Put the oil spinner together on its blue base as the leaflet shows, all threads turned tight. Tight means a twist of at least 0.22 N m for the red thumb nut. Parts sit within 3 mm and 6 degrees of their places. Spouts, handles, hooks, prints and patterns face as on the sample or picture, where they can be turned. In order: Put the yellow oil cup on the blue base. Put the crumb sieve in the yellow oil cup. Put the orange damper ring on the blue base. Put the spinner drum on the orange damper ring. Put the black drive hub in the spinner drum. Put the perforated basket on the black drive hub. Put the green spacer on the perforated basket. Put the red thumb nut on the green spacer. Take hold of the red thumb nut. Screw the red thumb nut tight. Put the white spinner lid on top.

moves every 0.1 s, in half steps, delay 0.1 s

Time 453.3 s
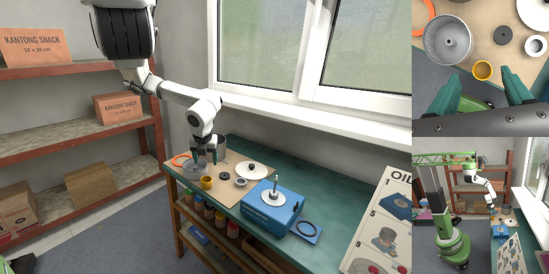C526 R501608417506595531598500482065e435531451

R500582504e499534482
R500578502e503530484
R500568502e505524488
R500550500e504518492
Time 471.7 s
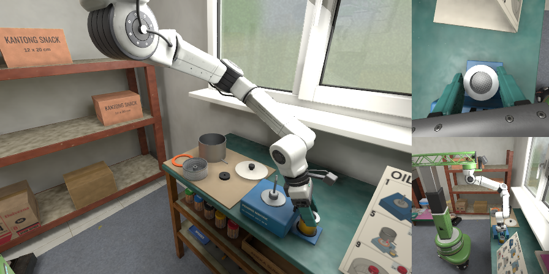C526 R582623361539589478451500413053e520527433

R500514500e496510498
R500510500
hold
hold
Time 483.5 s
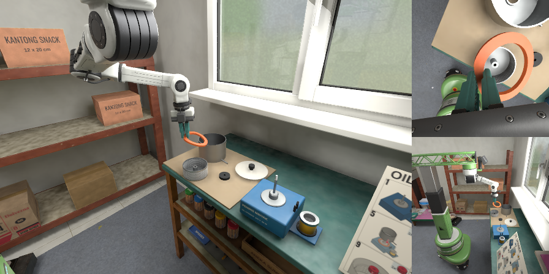C526 R480594451505600501599495490011e397515435

R599488452500534496500
R597488450498536496500
R595488448498536496500
R593484444498534496500
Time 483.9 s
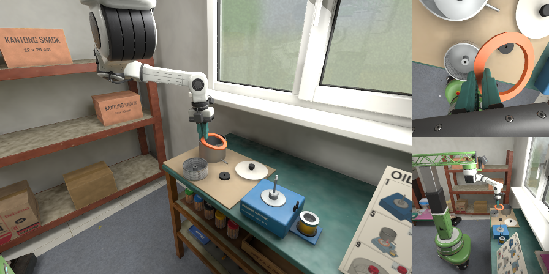C526 R501592441507600498593493465011e413518447

R591482441498534496500
R588482437498534496500
R584480433498534496500
R580478429498532496500
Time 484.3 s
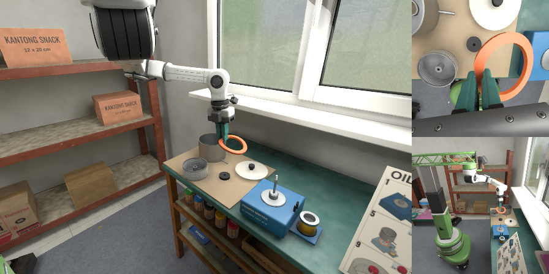C526 R520588428509599495581490443011e434519456

R576478425498532496500
R573478422496532496500
R571478420496530498500
R569480420496528498500
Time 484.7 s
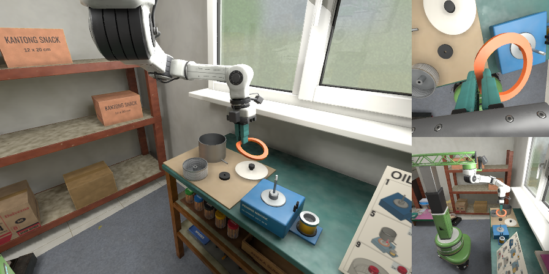C526 R537582412509599490565487425011e457520459

R565486420498526498500e608494490
R556510431498518498500
R545532445498508498500
R526540468498502498500
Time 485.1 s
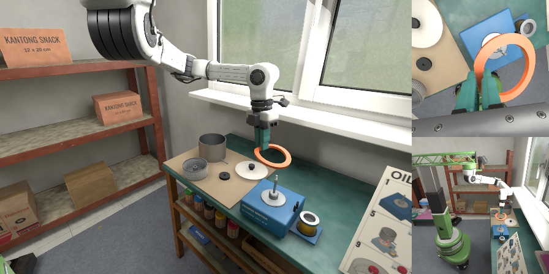C526 R550582396508599488552485416011e480521457

R511534487
R502522498
hold
hold
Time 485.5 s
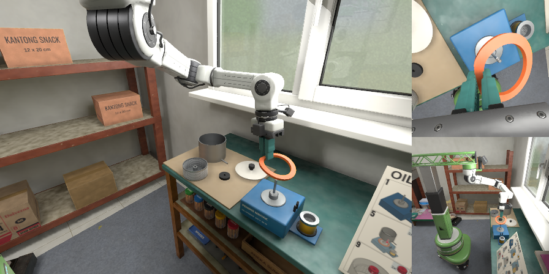C526 R552588393508599487552484416011e484526454

hold
hold
hold
hold
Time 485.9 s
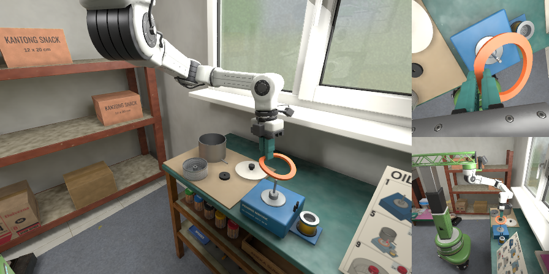C526 R552588393508599487552484416011e484526454

hold
hold
R502518498
R502538496
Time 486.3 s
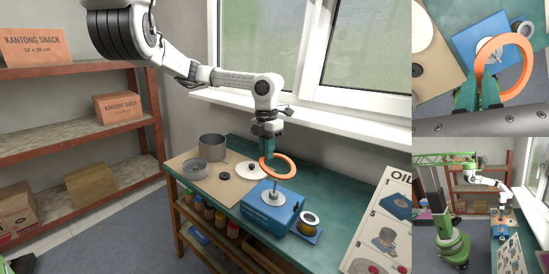C526 R552588393509599487552484416011e484526454

R504556494500498500500
R504564494
R502568496500498500500
R500570498
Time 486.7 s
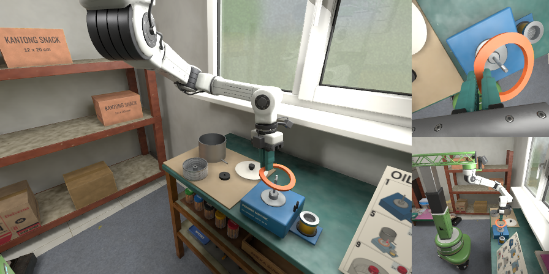C526 R553600392508599487553485416011e484531452

R500572500500498500500
R500570502
R496562504500498500500
R494552508
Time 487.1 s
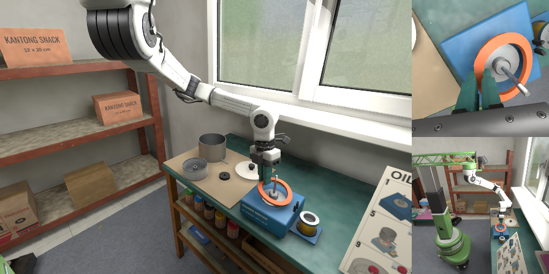C526 R553614392508599487554485417011e483538448

R494536506
R498522504
hold
hold
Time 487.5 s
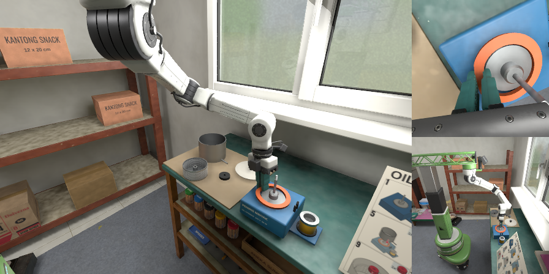C526 R552621393508599487554485417011e481542447

hold
R498502500500500500516
hold
hold
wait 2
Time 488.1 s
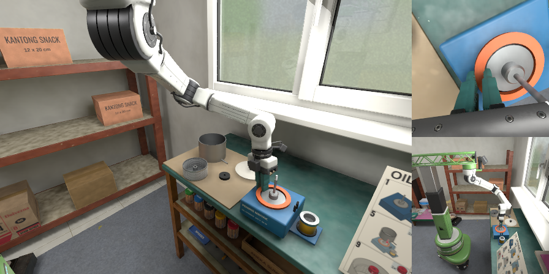C526 R552621393508599487554485417017e481542447

hold
R500494500
R500484500
R500466500e503476514
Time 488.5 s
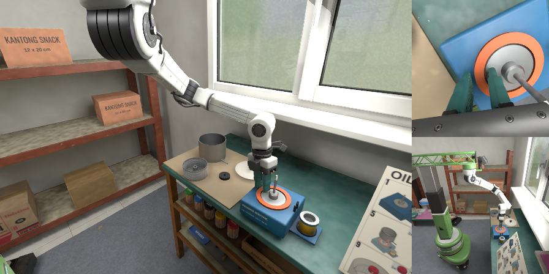C526 R552620393508599487554485417027e481542447

R500446500e503466518
R500430502e503462520
R498416502e501456524
R496416502
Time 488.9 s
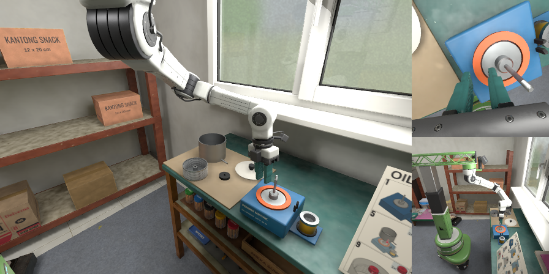C526 R552609394509599487554485417027e482536450

R498428502
R498452502
R500478500
hold
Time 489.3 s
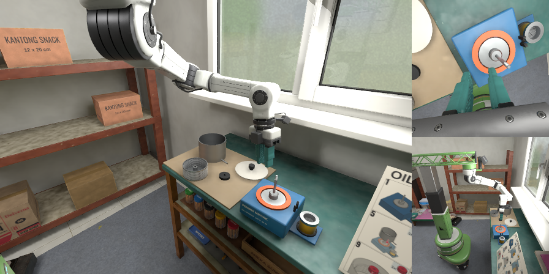C526 R551594394509599487554485417027e482529453

hold
hold
Re494512496
Re485534489
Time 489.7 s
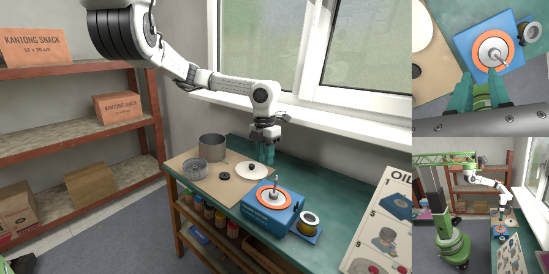C526 R552593394508599487554485417027e482528453

Re481550481
Re480558475
Re480558473
Re482554471
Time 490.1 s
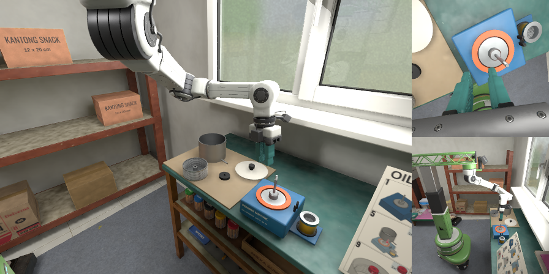C526 R551593394508599487554484417027e479538449

Re488542475
hold
hold
hold
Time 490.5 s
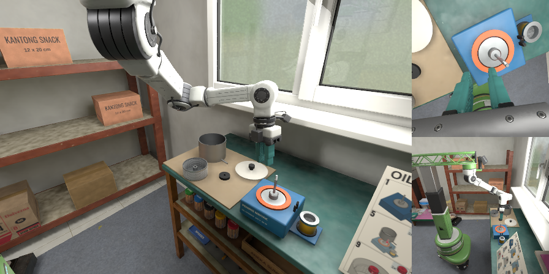C526 R552593394508599487554484417027e476547444

R498486502
R493468510502500498500
R482460537504496496500
R472464562508490496500
